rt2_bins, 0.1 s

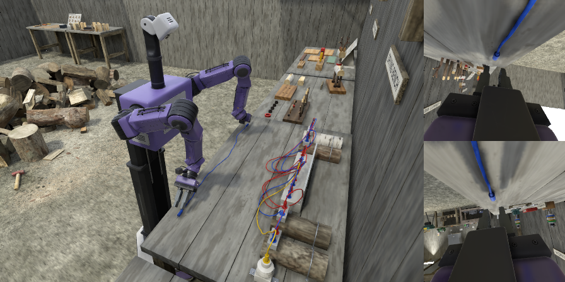R 301 -262 51, 7 -79 -62, 100 8 0, 22. L 267 607 50, -2 79 -62, -100 -2 0, 23. Base. Camera 821 -894 883, -41 74 -53, 88 47 -2

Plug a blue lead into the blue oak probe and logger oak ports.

0 128 128 123 128 128 127 195 128 128 123 128 128 128 193 128 128 128
